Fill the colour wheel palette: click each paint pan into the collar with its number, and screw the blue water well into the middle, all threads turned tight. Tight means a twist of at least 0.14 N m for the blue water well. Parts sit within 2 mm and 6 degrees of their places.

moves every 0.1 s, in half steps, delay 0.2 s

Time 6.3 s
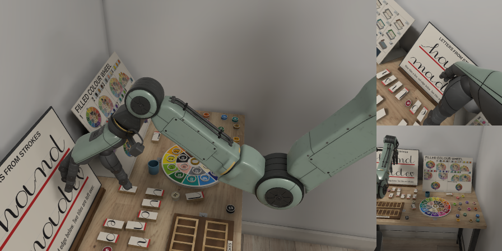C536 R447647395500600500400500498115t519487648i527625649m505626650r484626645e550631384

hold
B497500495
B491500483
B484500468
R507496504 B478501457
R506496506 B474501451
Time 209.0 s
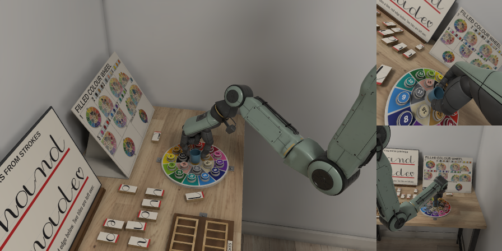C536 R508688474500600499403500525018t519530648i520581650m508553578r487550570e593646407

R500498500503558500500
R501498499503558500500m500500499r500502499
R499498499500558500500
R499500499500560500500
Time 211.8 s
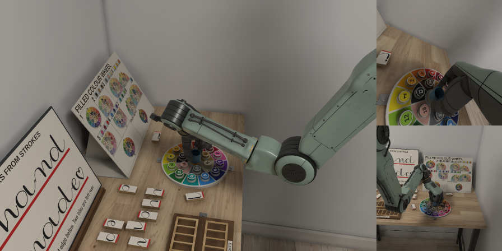C536 R508688474500600500560500580023t519527648i520585650m508554576r487552567e570640411

R501500499501418501500m500500507r500499507
R501500501501422501500m500500506r500499506
R501500501501428501500m500499505r500498505
R500500500500432503500r500499503
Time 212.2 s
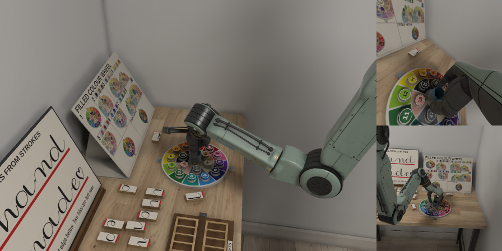C536 R508688473501600500505500600028t519524648i520588650m508553585r487550575e584645405

R500500500499436501500m500500502
R501500501500440500500
R501500501501442501500
R500500500500442503500
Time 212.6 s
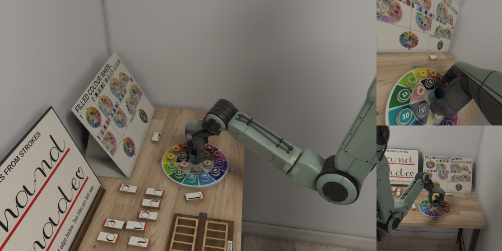C536 R508688473501600500450501587027t519524648i520589650m508552589r487548579e596647400

R500500500499442501500
R501500501500442500500
R501500501500442500500
R500500500499440501500
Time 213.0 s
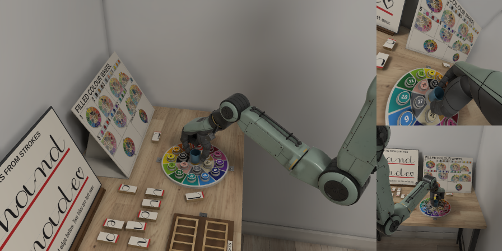C536 R508689473501600500421500561027t519524648i520589650m508552589r487548579e597647401

R500500500499438501500
R500500500500434500500
R500500500499430499500
R501500501499426499500
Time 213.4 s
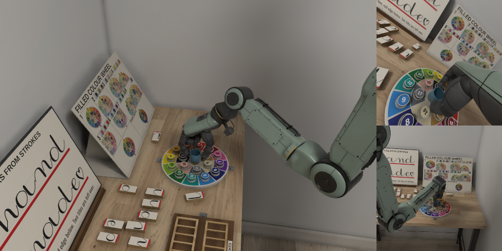C536 R508688473500600500402500519027t520524648i520589650m508552589r487548579e594646406

R501500501499420499500
R500502500499416499500
R499500501499416499500
R500500500499422499500
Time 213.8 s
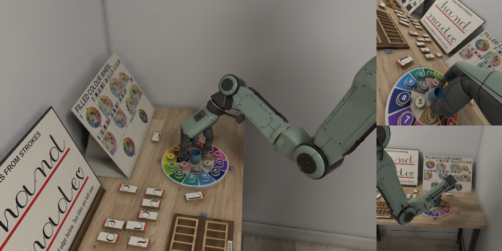C536 R509688473500600501408500462027t520524648i520589650m508552589r487548579e586643418

R500500500499434499500
R500500500500454497500
R501498499500480497500
hold
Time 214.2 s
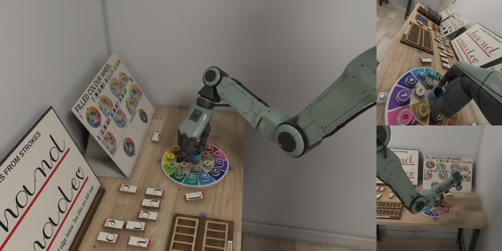C536 R508689474499600500441500419027t520524648i520589650m508552589r487548579e575636432

hold
R500500500500500500500
hold
hold
R500500500500502500500t500503500i500498500
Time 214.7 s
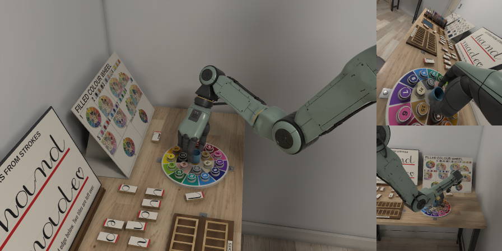C536 R509688473500600500445500417027t520524648i520589650m508552589r487548579e573635434

Rt500505500i500496500
R500500500500504500500
Rt500504500i500497500
R500500500500508500500t500503500i500497500
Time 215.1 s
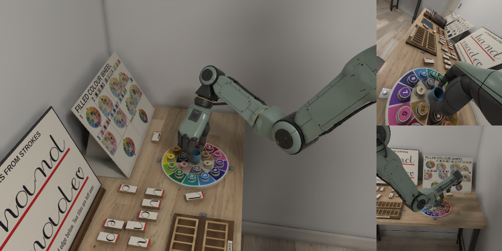C536 R509688473500600500444500417024t520526648i520587650m508552589r487548579e573635434

R500500500500514500500t500499500i500497500
R500500500500532500500t500498500i500496500
R500500500500552500500t500503500i500498500
R501500499500568500500t501509499i501493499m500500497r500500498
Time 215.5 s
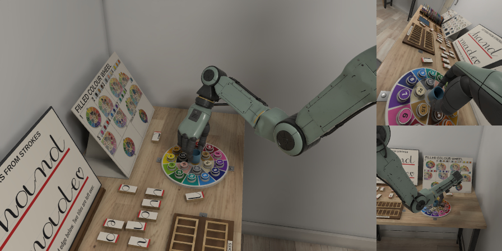C536 R508688474500600500439500421020t520529649i520584650m508552589r487548579e575636432

R501500499500578500500t501515497i501488497m500499496r500500496
R500500500501582501500t502515497i502486497
R499500499501580501500t502516496i502485496m500500496r500500496
R499498499501576501500m500500496r500500497
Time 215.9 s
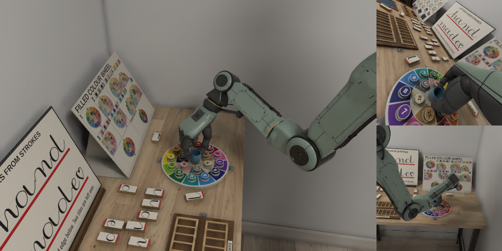C536 R509688474501600499406501466017t519531648i520582650m508552586r487549577e586643418

R499500499501570501500m500500496r500500497
R499500499501566501500m500500496r500501497
R500498500503564500500
R499498499501562499500t503516497m500500496r500501497
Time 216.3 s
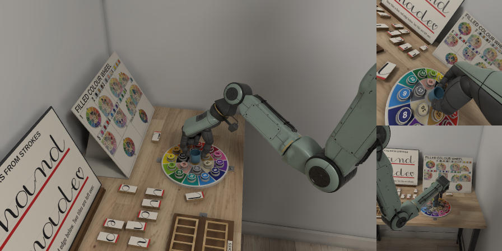C536 R508689474500600499402500522017t518531648i520581650m508552582r487549573e594646406

R499498499500560500500
R499498499501558501500m500501497r500501497
R499498499503558500500
R499500499501558499500
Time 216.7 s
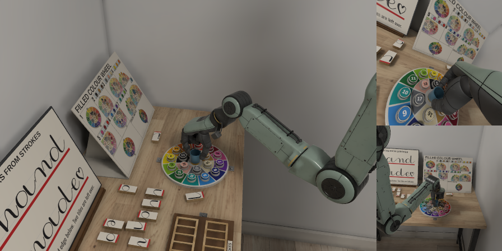C536 R509689473500600499420501560017t518531649i520582650m508552578r487550570e597647401

R497500500501558499500t504515496m500501499r500501499
R497498500501560499500
R497498500500564500500
R497500500500566500500
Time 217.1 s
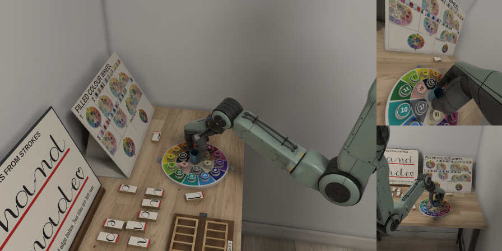C536 R509689473500600500458500591018t519531649i520582650m508554576r487551568e595647401

R497498500500570497500
R497498500500574497500
R497500500499578499500
R497498500499582499500
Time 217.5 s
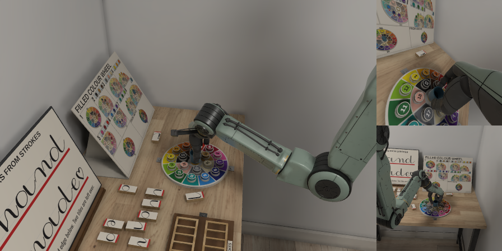C536 R509689473500600500509500600018t519531649i520582650m508554575r487551567e584645405

R499498501500580497500
R497498500500568497500
R499498501499548499500
R499498501499522499500
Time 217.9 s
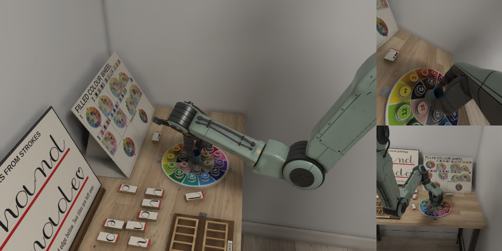C536 R509689473499600501558500581018t519531648i520582650m508554575r487551567e572641410

R499498501499506499500
hold
hold
R499498501499498499500t502509498i501492498
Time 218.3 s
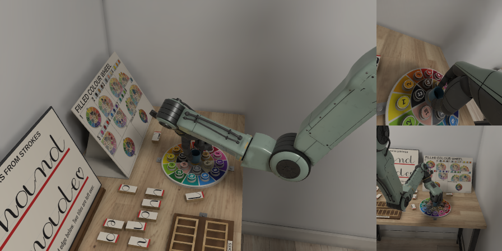C536 R509689473500600501575500566018t519531648i520582650m508554575r487551567e566639413

R499500501t500502500i500499500
R499500501499496499500t500499500i500501500
R500500500499494499500
R500500500500492500500t501499500
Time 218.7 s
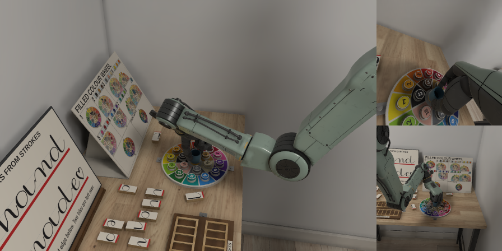C536 R508689474500600500574500567020t518530649i520583650m508554575r487551567e566639413

R500500500500486500500i500501500
R500500500500468500500t501496500i500504500
R501500499500448500500i500504500
R501500499500432500500t500496500m500500501r500499501
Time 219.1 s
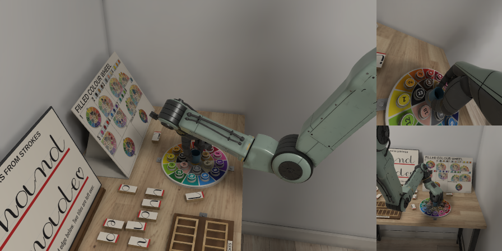C536 R508689474500600500564500577023t519528649i520585650m508554575r487551567e569640411

R501500499500420500500m500499507r500498506
R501500499500418500500t500499500r500497508
R500500500501422501500m500500507r500498508
R500500500501428501500m500500507r500499506
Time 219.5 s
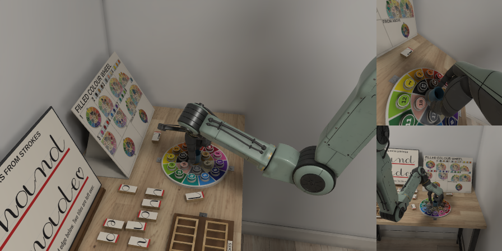C536 R508689473501600500520500598027t519524649i520588650m508553579r487550571e580644406

R500500500499432501500m500500506r500500504
R500500500499436501500m500499505r500500503
R501500501501440501500m500500502
R501500501501442501500
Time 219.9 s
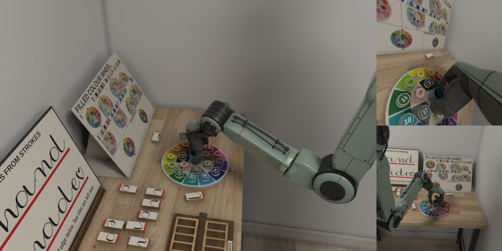C536 R508689473501600499466501594027t519524649i520588650m508553588r487548578e593646401

R500500500499442501500
R500500500499442501500
R501500501499442501500
R501500501500442500500
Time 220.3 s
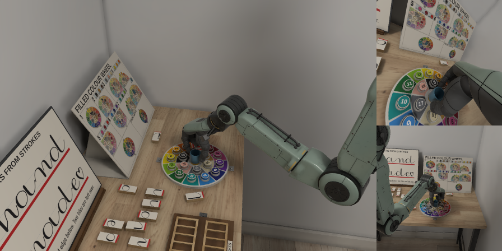C536 R508689473501600500428501570027t519524649i520588650m508553589r487548580e597647400

R500500500500440500500
R500502500500438500500
R499500501500434500500
R500500500497430500500
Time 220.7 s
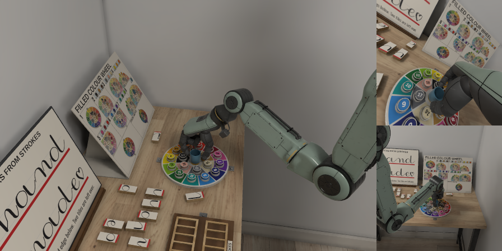C536 R508689473500600501403500525027t519524649i520588650m508553589r487548580e594646406

R501500501497426500500
R501500501499420499500
R500500500499416499500
R500500500499416499500
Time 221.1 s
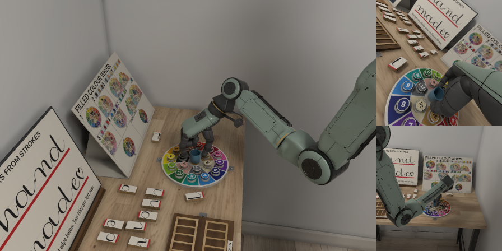C536 R508689473500600500403500477027t519524649i520588650m508553589r487548580e588644415

R500500500499422499500
R500500500499434499500
R500500500500456497500
R500498500500480497500
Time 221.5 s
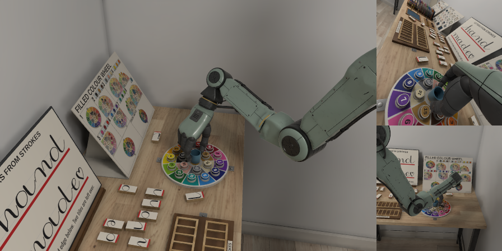C536 R508689474499600500433500425027t519524649i520588650m508553589r487548580e578638430

hold
R501500499500500500500
hold
R500500500
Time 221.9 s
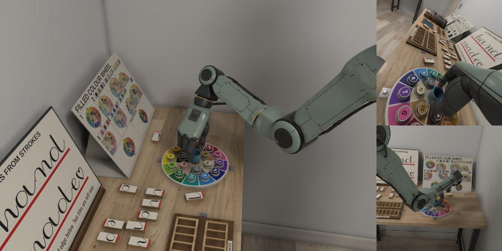C536 R508688473500600500445500417027t519524649i520588650m508553589r487548580e573635434

Rt500503500i499498500
R500500500500502500500t500505500i500495500
Rt500505500i500491500
R500500500500504500500t500504500i500496500
R500500500500506500500t500504500i500501500
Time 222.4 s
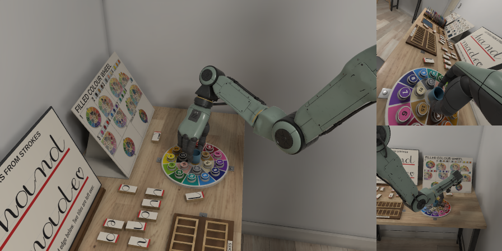C536 R508689473500600500444500417022t519527649i520585650m508553589r487548580e573635434

R500500500500510500500t501506499i501494499r500500499
R500500500500520500500t501514497i502485497m500500496r500500497
R500500500500538500500t502521494i503478494r500500496
R500500500500558500500m500500496
